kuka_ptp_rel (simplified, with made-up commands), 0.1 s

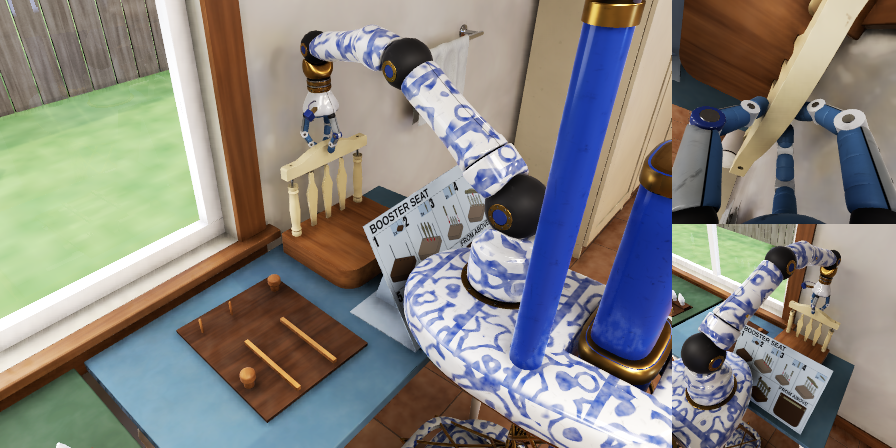R joints 7 50 -7 52 5 80 -10, 645 -111 278, -4 -1 -100, 100 -6 -4, 23, tips 0 -25 147, 14 9 144, -13 9 145. Torso joints 576. Base. Camera -248 779 867, 58 -60 -55, -73 -68 -3

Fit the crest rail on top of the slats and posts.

PTP_REL {A1 -0.05, A2 0.09, A3 0.01, A4 0.30, A5 0.00, A6 -0.39, A7 0.04}
GRIP(7.3)
